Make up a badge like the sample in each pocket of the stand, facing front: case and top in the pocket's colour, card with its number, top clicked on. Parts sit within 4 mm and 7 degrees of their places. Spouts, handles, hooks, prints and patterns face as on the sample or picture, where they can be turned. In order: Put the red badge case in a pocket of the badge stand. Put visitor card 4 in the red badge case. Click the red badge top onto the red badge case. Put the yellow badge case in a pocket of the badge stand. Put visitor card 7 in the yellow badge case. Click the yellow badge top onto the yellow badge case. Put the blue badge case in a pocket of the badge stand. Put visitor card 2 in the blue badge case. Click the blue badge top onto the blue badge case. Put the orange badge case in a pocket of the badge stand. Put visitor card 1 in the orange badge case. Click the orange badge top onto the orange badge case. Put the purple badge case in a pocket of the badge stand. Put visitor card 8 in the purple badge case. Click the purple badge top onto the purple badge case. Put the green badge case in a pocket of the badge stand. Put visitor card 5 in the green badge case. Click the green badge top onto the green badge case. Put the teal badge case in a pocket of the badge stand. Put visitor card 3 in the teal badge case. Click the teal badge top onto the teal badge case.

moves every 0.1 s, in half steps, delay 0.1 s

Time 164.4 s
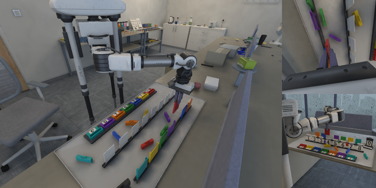C534 R552606397500600499421501561007e461549390

R460484597e478484497
R460492599e484488498
R458498601e488488499
R460502601e496490501
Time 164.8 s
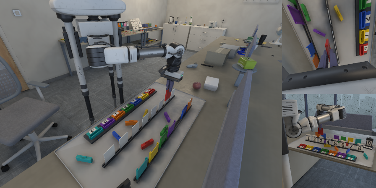C534 R543602418500600499421501561007e457545389

R460508599502500500500e501492502
R460512599e509494504
R460516599e517494506
R460522597e525496508
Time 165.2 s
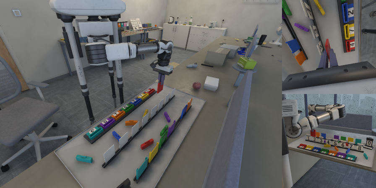C534 R534604440500600499421501561007e459543390

R461530594e531500509
R467538580e535504510
R473542563
R483538537
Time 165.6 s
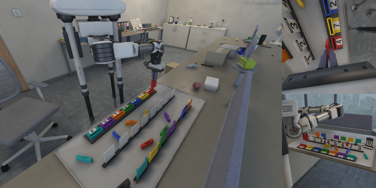C534 R526612458500600499421501561007e466544392

R495528513
R500514502
hold
hold
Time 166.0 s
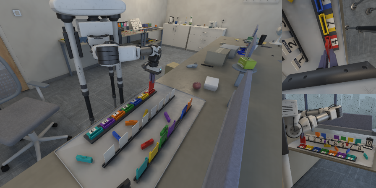C534 R524617462500600500421500561007e467546392

hold
hold
R500510500
R500520500
R500526500
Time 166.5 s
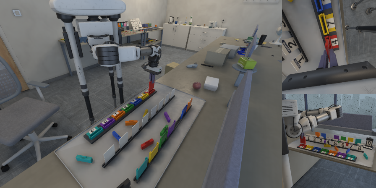C534 R524618462500600500421500561007e468547392

R500526500
R500524500
R500520500
hold
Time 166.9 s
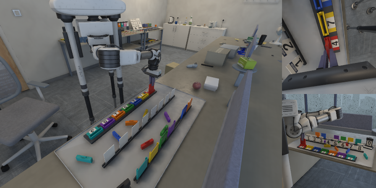C534 R525624462500600500421500561007e469550392

R500502500500500498500
hold
hold
R500502500500500500519
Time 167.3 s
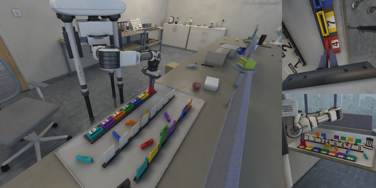C534 R524624462501600500421501561007e468551392

hold
hold
hold
hold
hold
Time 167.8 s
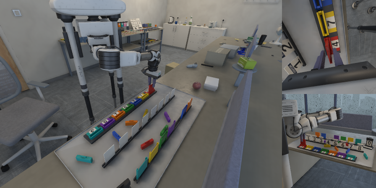C534 R524624462501600500421501561026e468551392

R500498500
R500488500e498486501
R500478498
R500466492
R499460477
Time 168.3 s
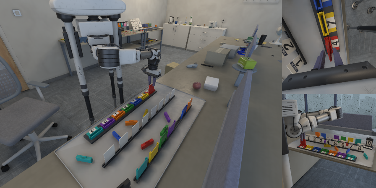C534 R524620461501600500421501561026e467548392

R500464447
R499474419e434492482
R498484405e428494483
R497488401
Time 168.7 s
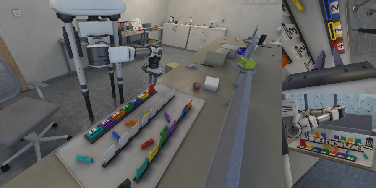C534 R524614445501600500421501561026e454546388

R497492399
R497496399
R499498399e452504495
R499500399
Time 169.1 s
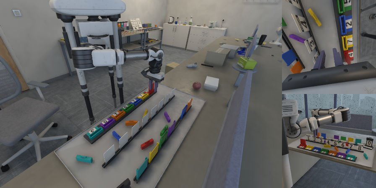C534 R524612423501600500421500561026e441548386

R497502399
R497504401
R498508411e478506499
R499514428
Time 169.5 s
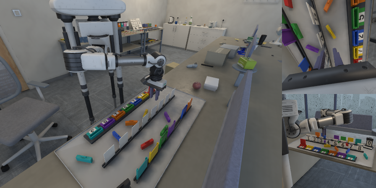C534 R524613402501600500421500561026e434551385

R498518456
R500518484
R501512496
hold
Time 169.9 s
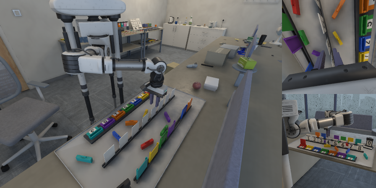C534 R523617396501600500421500561026e433553385

hold
hold
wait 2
R500510500
R500522500
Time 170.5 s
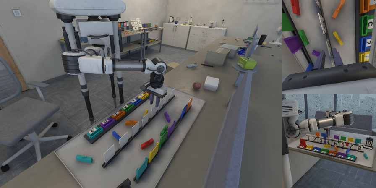C534 R523618396501600500421501561026e433553385

R500526502
R500524502500500502474
R500516500
R500508500500500500500
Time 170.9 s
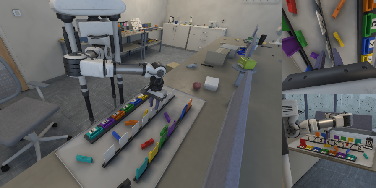C534 R523622396500600500421500561026e434556385

hold
hold
hold
hold
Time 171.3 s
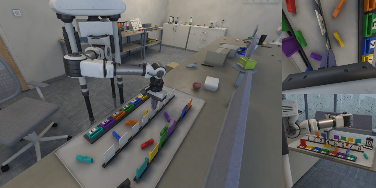C534 R523623396500600500421500561001e434556385

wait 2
R500490500
R500476500e501482502
R501456506e499472504
R502442519e503470505
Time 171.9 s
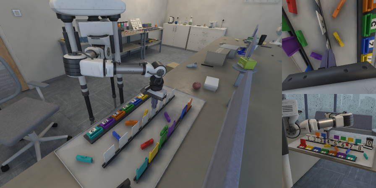C534 R523619397500600500421500561001e434553385

R501438548e507466506
R501440572e513464507
R503450589e521468507
R504458596e529472507
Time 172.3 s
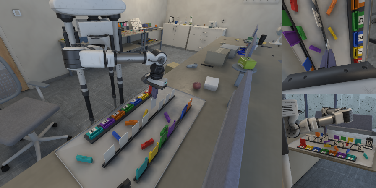C534 R524606409500600499421501561001e436545387

R503464599502500500500e533472508
R503470601e538470511
R502474603e546472513
R502478603e554476515
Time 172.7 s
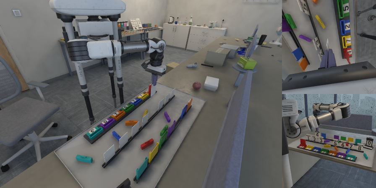C534 R524599430500600500421500561001e445539389

R504482604
R504486604e571506513
R502492595e571514513
R502502579e560504516
